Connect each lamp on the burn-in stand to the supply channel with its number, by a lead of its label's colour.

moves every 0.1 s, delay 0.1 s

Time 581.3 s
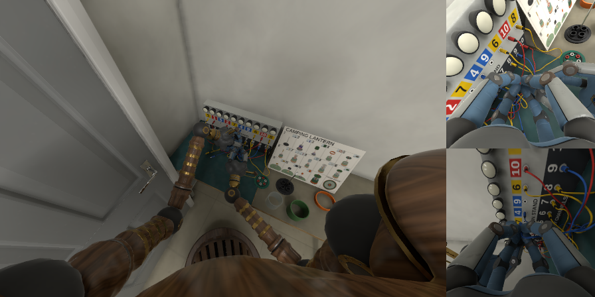C554 R526683381518494598431571517002t500489678i514500678m502511679r492500678e579671233 L524679390571566524557468424010t500515677i516501678m501486677r485498677e446665278 E490554

Rt500505497i493500496m498488493r508500495 Lt500505502r494502502
Rt500506497i492501496m498487493r509501495 Lt500503501r493503502
Rt500507496i490501495m498486492r510501494
Ri489501494m498485491r511501493 Lt500502500r492503503
Rt500508495i488501493m498484490r512501492 L498499497t500501500r491504504
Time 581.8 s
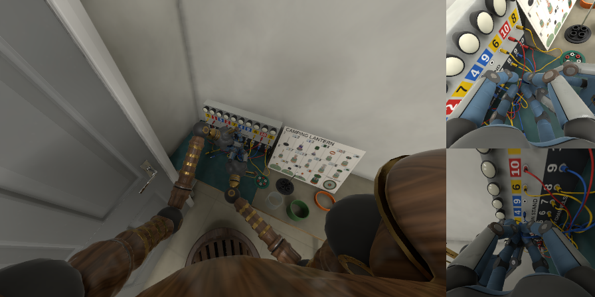C554 R526683381518494598431571517002t500489678i514499678m502511679r492499678e579671233 L524679390571566524557468424022t500522679i521501679m501480679r483498677e446665278 E490554

Rt500509495i487501493m498483490r513501492 L495496496t500499500r491504504
R500498500t500510494i486501492m499482489r514501491 L491492495r490504504
Ri485501491m499481488r515501490 L487489494501502501500r491504504
Rt500511493i484501490m499480487r516501489 L487487495503505502500
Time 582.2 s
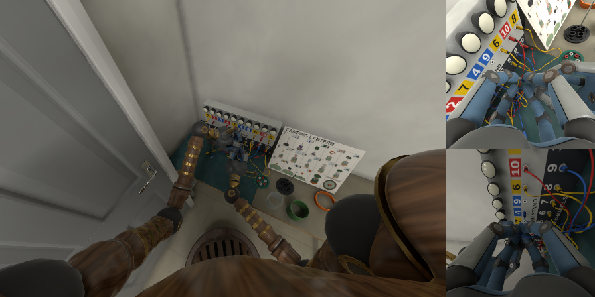C554 R526683381518494598431571517001t500490678i513499677m501510679r492499677e579671233 L522677389571566524557468424022t500522679i521501679m500480679r478500679e446666278 E490554

Rt500512493i483501490m499479487r517501489 L489489497505508504500r499501501
Ri482501489m499478486r518501488 L492492499508511506500r504498498
Rt500513492i481501488m499477485r519501487 L494494500510513507500r506497498
Rm499476485r520501487 L495495500510513507500r505498498
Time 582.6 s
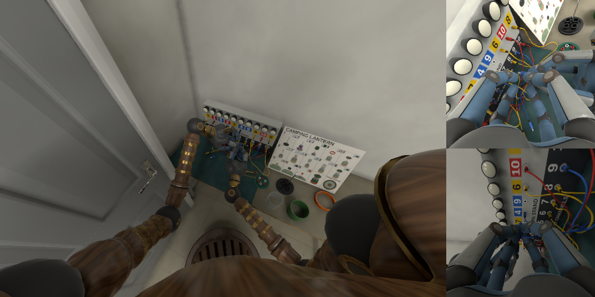C554 R526683382518494598431571517001t500490677i513500677m501510679r493499677e579671233 L518673388569569522549477416022t500521679i521501679m500480679r474502681e444665280 E490554

L495495501510513507500
L496494500510514507500t500499499r502500499
L496495500510514507500t500499500
L495495500510514507500
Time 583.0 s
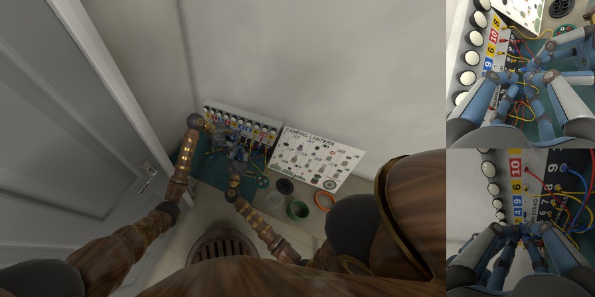C554 R526683381518494598431571517000t500490677i513499677m501510679r493499677e579671233 L516671388566573519532496405022t500521679i521501679m500480679r479500679e443663284 E490554

L495495501510514507500
L495495500510513507500
L496495500510513507500
L496495500510514507500
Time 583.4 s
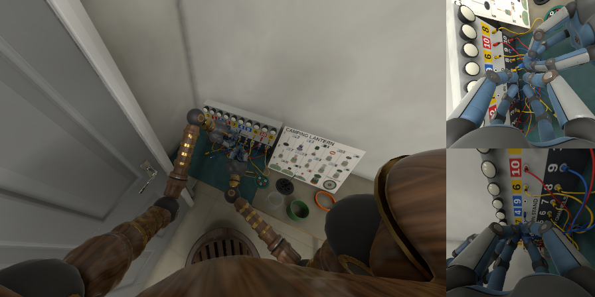C554 R526683381518494598431571517000t500490677i513499677m501510679r493499677e579671233 L514669389562577517510514401021t500520679i521501679m500480679r480500679e442661287 E490554

L495495500510514507500
L496495500510513507500
L496495500510513507500
L495495500510514507500
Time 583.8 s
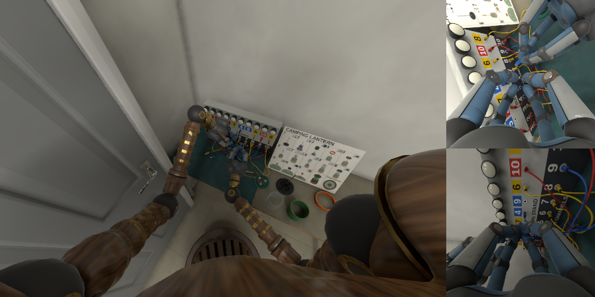C554 R526683381518494598431571517000t500490677i513499677m501510679r493499677e579671233 L512668389557581517487529405021t500520679i521501679m500480679r480500679e441659290 E490554

L495494500510514507500
R500499500 L496495499510513507500t500499500i499499500m500501500
R501499503500502500500 L496496499510513507500e493496505
R502499507499505501500 L496495500511514507500i499500500
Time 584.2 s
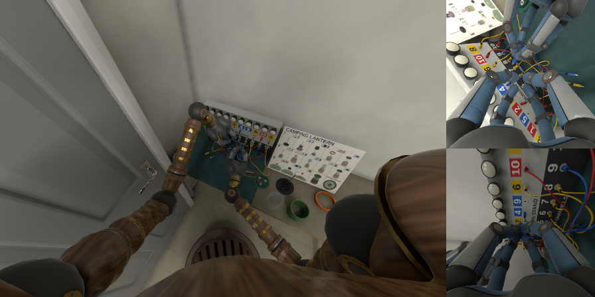C554 R526683382518494598431571517000t500490677i513499677m501510679r493499677e579671233 L510666390551584518464540416021t500520679i521500679m500480679r480500679e439658293 E490554

R503499512498508501500 L495495500511514507500
R505499517497510501500 L495495500510513507500
R507499521497512501500 L495495500510513507500
R508500523497511501500 L496495500510513507500
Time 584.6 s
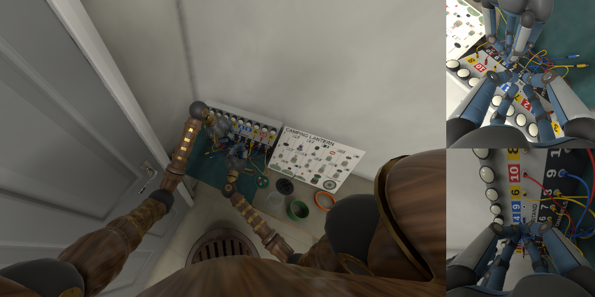C554 R528683387529496596433570523000t500490677i513499677m501510679r493499677e572673239 L508664390546586522443548433019t500519679i520500679m500481679r480500679e437657294 E490554

R509501524497509500500 L496496499510513507500
R510501522498507500500 L496495499510514507500
R509502519 L496495499509513506500
R507502514 L497496499508511505500
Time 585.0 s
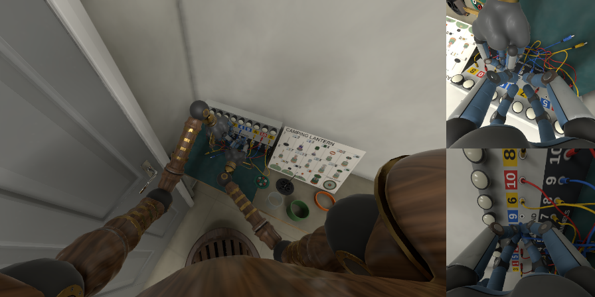C554 R533684398543500590436571530000t500490677i513499677m501510679r493499677e563675249 L506663391542587526426549454019t500519679i520500679m500481679r480500679e435656294 E490554

R505501509 L498497499506508504500
R503500505 L498498499504504503500
hold
R500499500500501500500 L499499499500500500500
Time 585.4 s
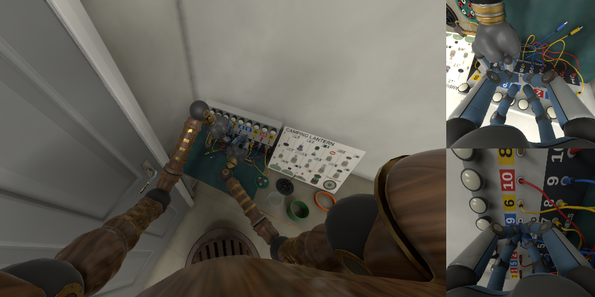C554 R535685403543500590436571530000t500490677i513499677m501510679r493499677e561675252 L505662391540587529418548469019t500519679i520500679m500481679r480500679e433656294 E490554

R500499499 L500499499
hold
hold
R500499502
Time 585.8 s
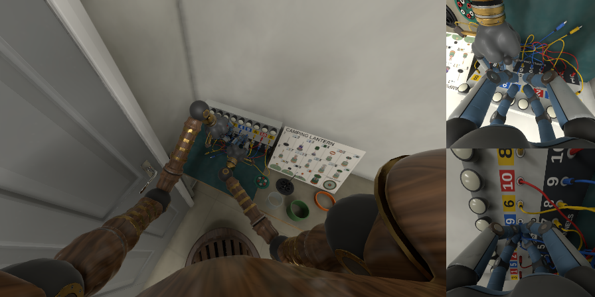C554 R535685403544500590436571531000t500490677i513499677m501510679r493499677e561675252 L505662391539587529418548469019t500519679i520500679m500481679r480500679e433656294 E490554

R501499506t500520487i472501480m499468476r528501479
R502498507t500522485i469501477m499465472r531501475
R503498507m499464472r531501475
R504499506
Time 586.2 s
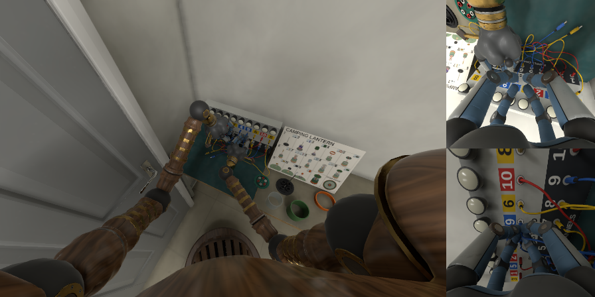C554 R536685405544500590436571531000t500491677i513499677m501510679r493499677e560675254 L505662391539587529418548469019t500519679i520500679m500481679r480500679e433656294 E490554

R504499505
R506498505t500523484i467501475m499462470r533501473
R508498507t500526481i463500470m499459465r537501468
R508498508500500500500t500529477i459500465m499455459r540501463
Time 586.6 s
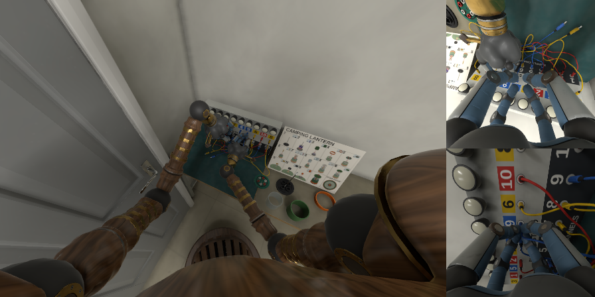C554 R537685408544500590436571531000t500491677i513500677m501510679r493499677e560675255 L505661391540587529418548469019t500519679i520500679m500481679r480500679e433656295 E490554

R508499507t500530476i458500463m499454457r542500461
R508499506
hold
R507499506
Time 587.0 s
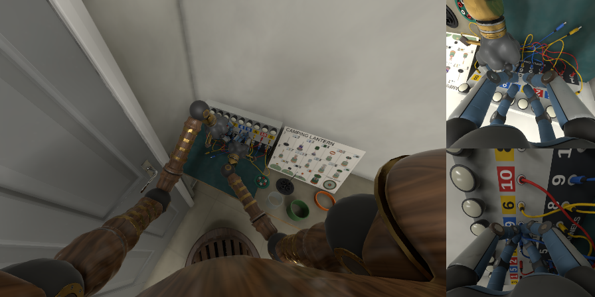C554 R538684409543501590436571530000t500491677i513500677m500509678r494499677e560675256 L505661391540587529418548469019t500519679i520500679m500481679r480500679e433656295 E490554

hold
hold
R503499503
R500499499
R499499498
